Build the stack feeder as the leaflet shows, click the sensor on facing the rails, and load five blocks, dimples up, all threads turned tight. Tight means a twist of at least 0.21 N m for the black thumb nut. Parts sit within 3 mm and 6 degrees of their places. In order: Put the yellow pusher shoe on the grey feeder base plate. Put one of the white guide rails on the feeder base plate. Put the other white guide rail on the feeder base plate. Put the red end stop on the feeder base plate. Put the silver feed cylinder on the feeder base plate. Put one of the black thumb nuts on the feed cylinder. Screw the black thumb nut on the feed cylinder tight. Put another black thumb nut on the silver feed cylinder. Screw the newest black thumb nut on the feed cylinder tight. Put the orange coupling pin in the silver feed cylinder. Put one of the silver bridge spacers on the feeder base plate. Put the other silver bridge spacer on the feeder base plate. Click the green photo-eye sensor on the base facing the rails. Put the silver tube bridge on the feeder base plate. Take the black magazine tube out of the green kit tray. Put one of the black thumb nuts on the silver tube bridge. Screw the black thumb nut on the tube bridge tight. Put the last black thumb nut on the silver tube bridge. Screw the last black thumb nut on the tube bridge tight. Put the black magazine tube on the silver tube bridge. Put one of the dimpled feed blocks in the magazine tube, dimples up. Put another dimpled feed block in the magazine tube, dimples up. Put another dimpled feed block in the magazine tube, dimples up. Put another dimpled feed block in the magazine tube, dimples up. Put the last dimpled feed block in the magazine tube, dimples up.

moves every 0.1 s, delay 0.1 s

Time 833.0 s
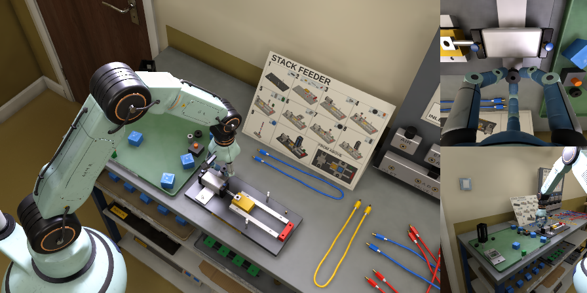C553 R501789444500600501462499593021t500480646i516509646m484509646e447668410

R500505499
R500505500
R500505500
hold
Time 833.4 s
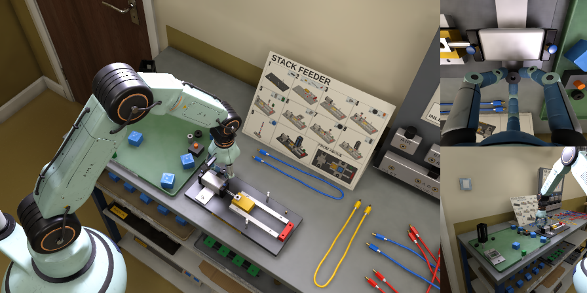C553 R501791444500600501462499593021t500481646i516509646m484508646e448668411

R500500500
hold
hold
hold
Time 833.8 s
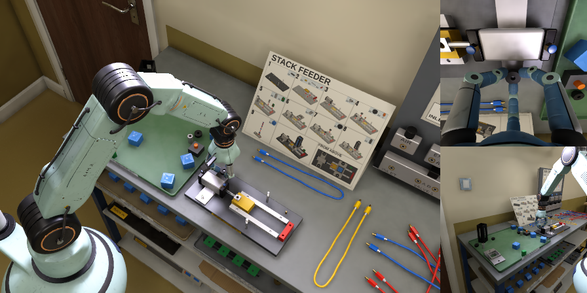C553 R501791444500600500462499593021t500481646i516509646m484508646e447668411

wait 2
R500501500500505500500
R500501500500518500500
R500502499500524500500
R500502499500515500500
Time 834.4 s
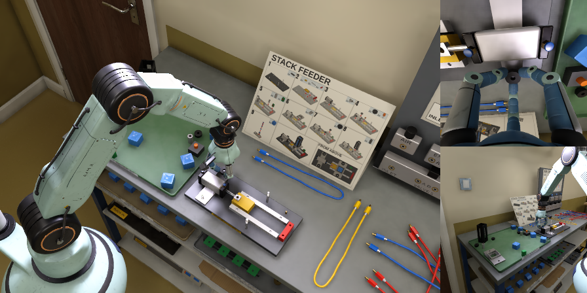C553 R501791444500600500478500598021t500480646i516509646m484508646e447668411

hold
R500501500500501500500
hold
hold
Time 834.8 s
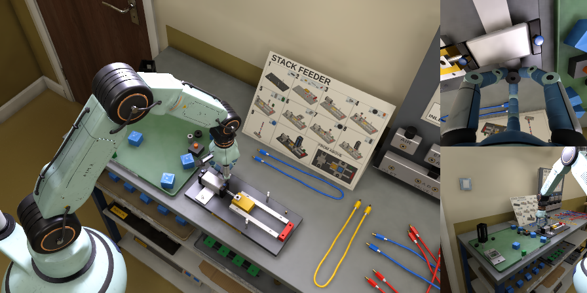C553 R501791444500600500486500599021t500480646i516509646m484509646e447668411

R500499500t500506498i493495497m506494497
Rt500501500i499499500m501499500
Rt500498500i501501500m499501500
Ri501501500m499501500
R500500499
hold
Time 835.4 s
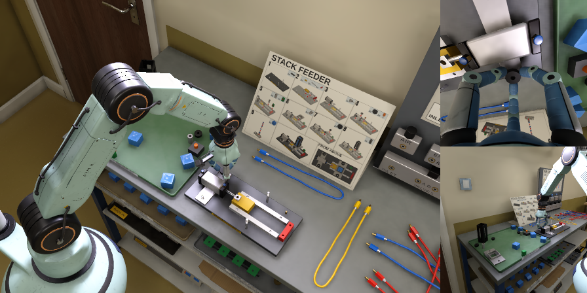C553 R501791444500600500486500599026t500478646i518510646m483510647e447668411

R500498500t500504500
R500491499
R500485499499498500500t500501500
R500489499499489500500t500502499i495497498m505497498
R500497500500478500500t500506497i489494495m511494495
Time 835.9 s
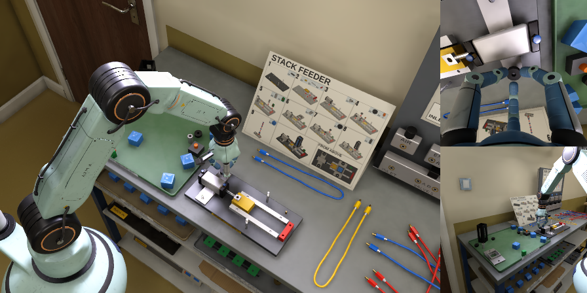C553 R501787444500600500485500599024t500481646i518510646m483510646e446666410

R500500500500474500500t500504501i497499501m503498501
R500500500500474500500i500500502m500500502
R500500500500473500500t500499501i502501502m498501502
R500500500500473500500t500505498i493496497m507496497
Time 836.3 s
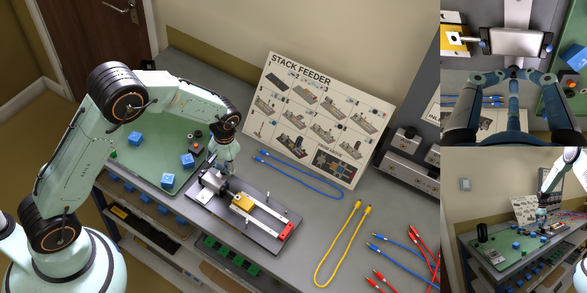C553 R501786444500600500451500587014t500485646i513508646m488507646e445666409

R500500500499473500500t500501500i500500501m499500500
R500501500499475500500t500499501i501501501m498501501
R500505500500485500500
R500509500
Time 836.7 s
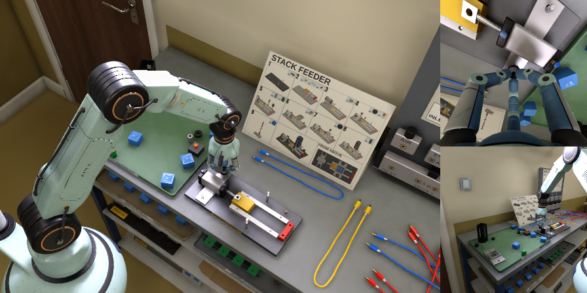C553 R501787444500600499419500558012t500485646i512507646m488507646e446666410

R500507500
hold
hold
R500505500500525500500i501501501
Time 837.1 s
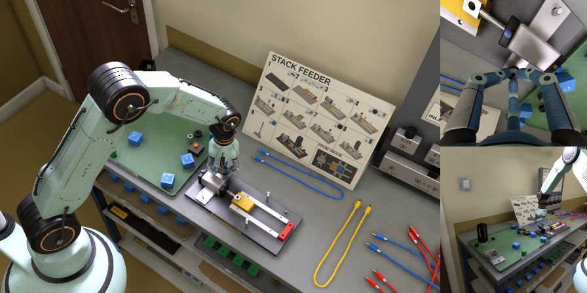C553 R501788444500600500418500557013t500485647i513507646m487507646e446667410

R500505500500549500500
R501505500500558500500i501502502m498501502
R501505499500559500500
R501505499500560500500
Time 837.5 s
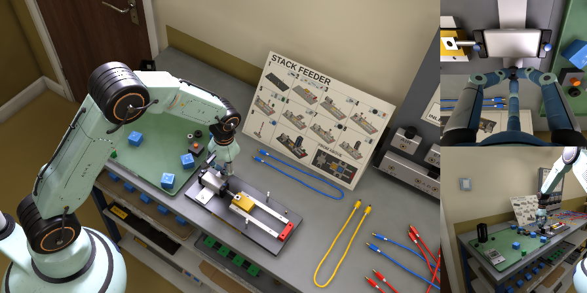C553 R501788444500600500484500599013t500485647i513506646m488508646e446667410

R500505500500558500500i500503502m497500502
R500506500500559501500
R501506499500559501500m496500502
R501506499500559500500i501504502
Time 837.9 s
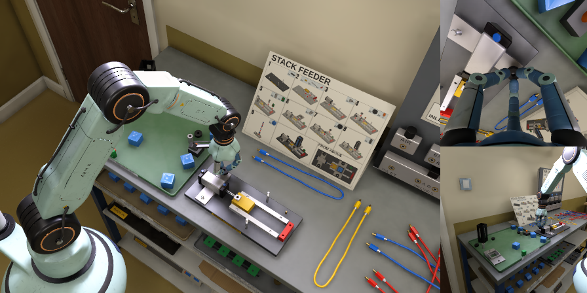C553 R501788444500600500566500575013t500485647i513506646m488508646e446667410

R500506499500559500500
R500506499500559501500i501505502m495501502
R500506499500559501500
R500506499500559501500i501506502
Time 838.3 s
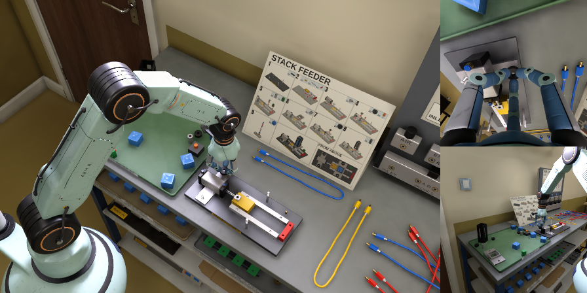C553 R501788444500600500600500497013t500485647i513506646m488507646e446667410

R499506499500559501500
R499506499500559501500m495501502
R500506499500560501500i502506502
R500506499500559501500m494501503
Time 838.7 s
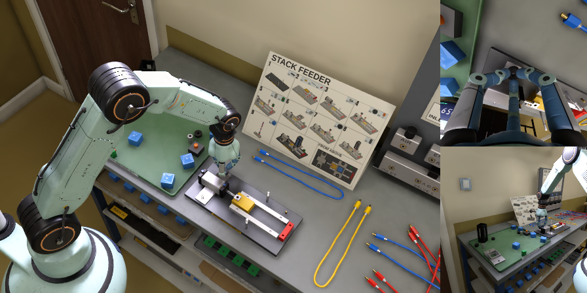C553 R501788444500600500569500428013t500485647i512507646m488507646e446667410

R499506499500558500500
R499506499500559500500
R499506499500560501500i503506502m494502503
R499506499500559501500
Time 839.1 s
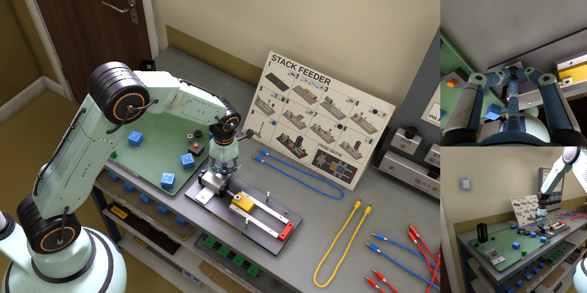C553 R501788444501600500488500401013t500485647i512507646m488507646e446667410

R499505500500555501500
R499500500500534500500i503507503
R499495500500509500500m493502503
R500495500500478500500i501500500
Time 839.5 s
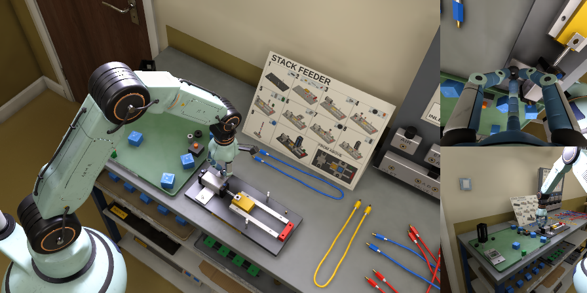C553 R501787444500600500433500426018t500485647i514512648m485508648e446667410

R500497500500454500500i499495498m502500499
R500500500500445500500m504499498
R500500500500443500500i499497499m505499498
R500500500500442500500
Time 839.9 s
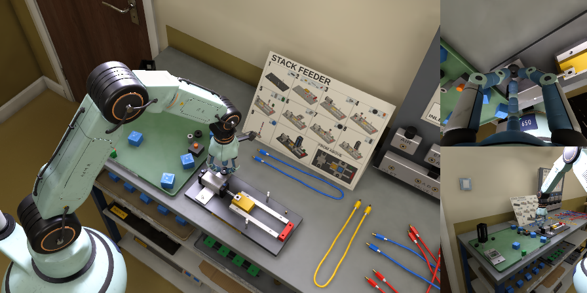C553 R501786444500600500493500400017t500484647i514509647m485508647e445666409

R500500500500441500500
R500500499499442500500
R500500499499442500500
R500500500500442500500
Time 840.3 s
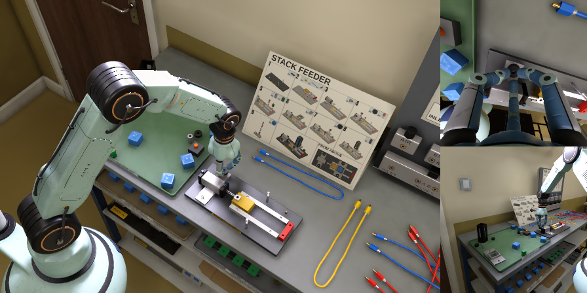C553 R501786444500600499574499433015t500484647i514508647m487508647e445666410

R500501500500442500500
R500501500500442500500
R500500500500443500500
R500500500500443500500
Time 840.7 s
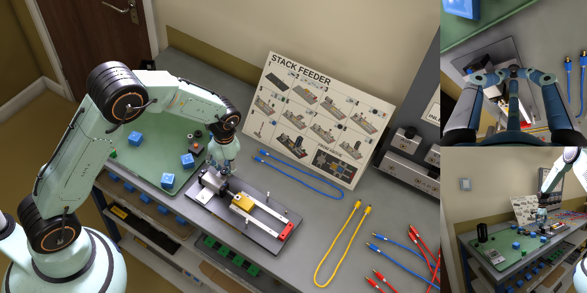C553 R501786444500600500597500526015t500484647i514508647m487508647e445666409

R500500500499443500500
R500500500499441500500
R500500500500442500500
R500501500500443500500
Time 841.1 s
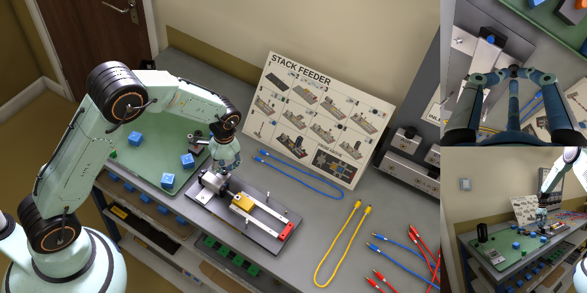C553 R501786444500600500542500591015t500484647i514508647m487508647e445666409

R500501500499442500500
R500500500499441500500
R500500500500442500500
R500500500500442500500
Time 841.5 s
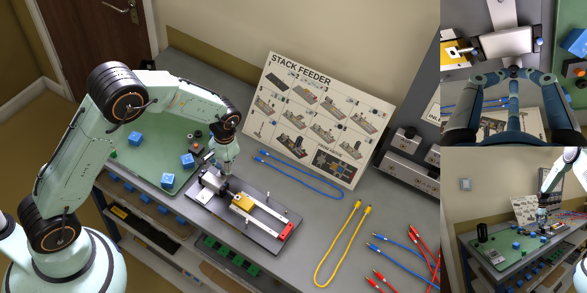C553 R501786444500600500466500594015t500484647i514508647m487508647e445666410

R500501500500446500500
R500506500500466500500
R500510500
R500507500
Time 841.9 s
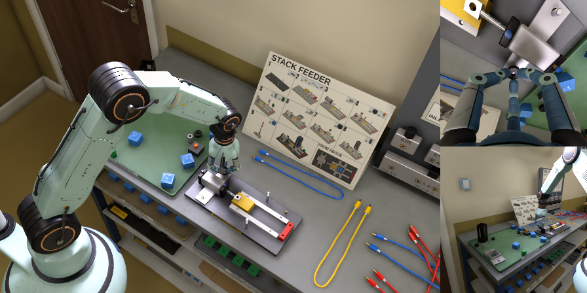C553 R501788444500600500417500556015t500484647i514508647m487508647e446666410

Ri499500500
hold
R500504500
R500504500499504500500
R500505500499525500500
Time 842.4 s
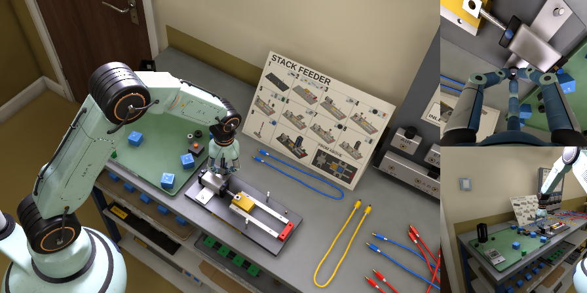C553 R501788444500600500418500557015t500484647i514508646m487508646e446667410

R500506500500547500500t500501499m500499500
R500506499500557500500
R501506499500559500500i498501501m500499501
R501505499500560500500
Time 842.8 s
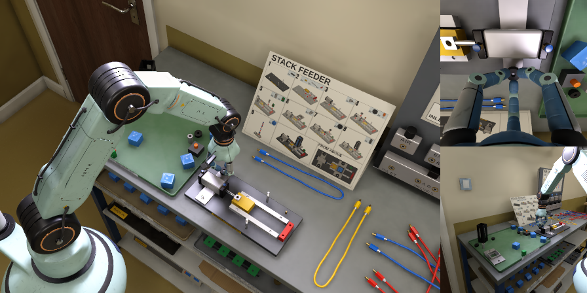C553 R501788444500600500472500596015t500485646i514507646m487508646e446667410

R500505499500559500500
R500506499500559501500t500500501
R500506499500559501500
R500506499500558501500i498501500
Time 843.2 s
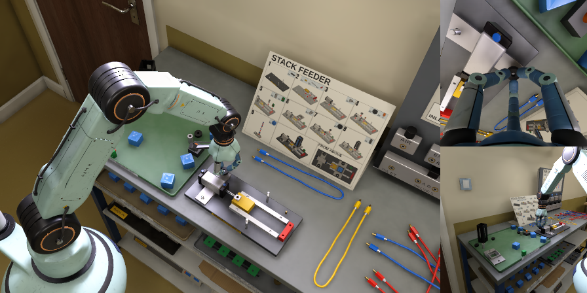C553 R501788444500600500556500583014t500485646i514507647m487508647e446667410

R500506499500559500500
R500506499500560500500t500499500i497502500
R500506499500560501500
R500506499500559501500
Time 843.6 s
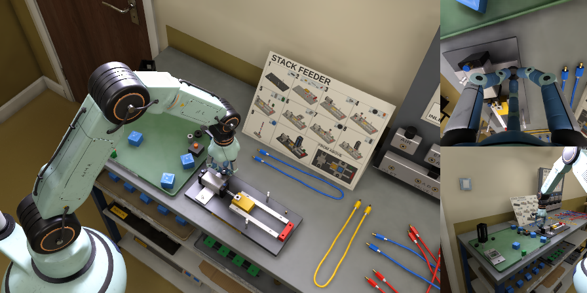C553 R501788444501600500600499498014t500485646i514507647m487507647e446667410

R499506499500559501500
R499506499500559501500
R499506499500559501500
R499506500500559501500i497503500
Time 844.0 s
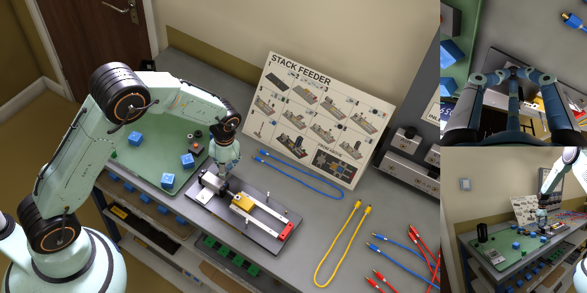C553 R502788444500600500562500422014t500485646i514507647m487507647e446667410

R499506500500559500500
R499506500500560500500
R499506500501559500500
R500506500501558500500
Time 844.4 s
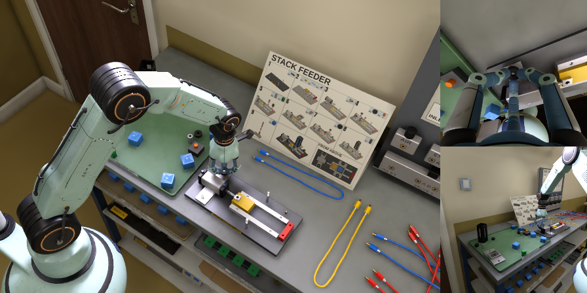C553 R501788444500600499490499401014t500485646i512508647m487508647e446667410

R500505500500555500500
R500500500500534500500
R500495500500508500500
R500495500500479500500i501500500
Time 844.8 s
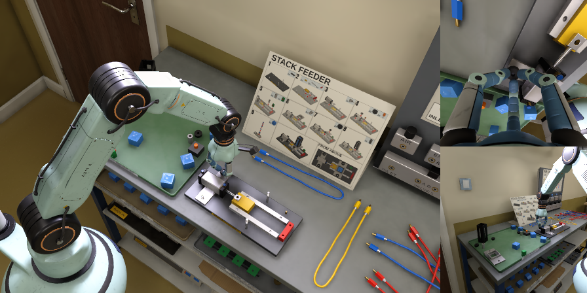C553 R501788444500600499434500425014t500485647i511510647m487507647e446667410

R500497500500454500500i502498500
R500500500500445500500
R500500500500443500500m500501500
R500500500500442500500
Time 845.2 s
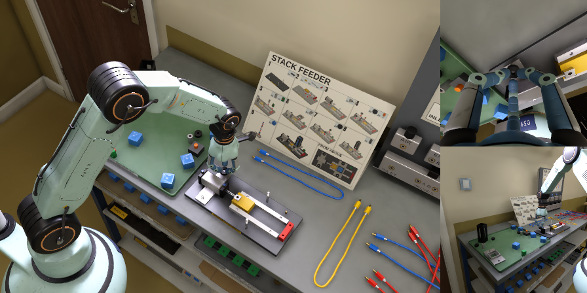C553 R501787444500600500496500400014t500484647i513508647m487507647e446666410

R500500500500442500500
R500500500500442500500
R500500500500442500500
R500501500500443500500
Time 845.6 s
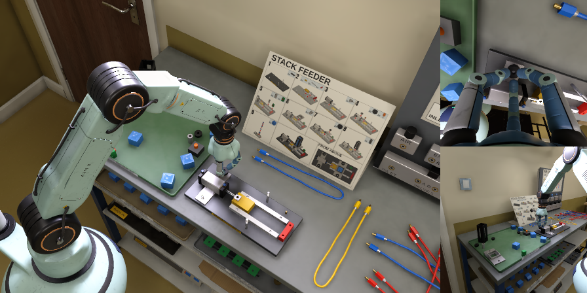C553 R501787444500600500574500433015t500484647i513508647m487508647e445666410

R500501500499442500500
R500500500499442500500
R500500500500442500500
R500500500500442500500
